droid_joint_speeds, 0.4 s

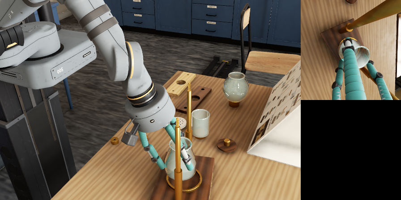R joints 76 -75 47 98 29 25 -163, 582 -99 96, 29 21 -93, 78 51 36, 75. Torso joints 834. Camera 836 -647 638, -43 74 -52, 88 48 -6

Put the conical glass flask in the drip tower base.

[0.11, -0.11, 0.12, -0.16, -0.08, 0.04, 0.06, 0.48, 0.004]
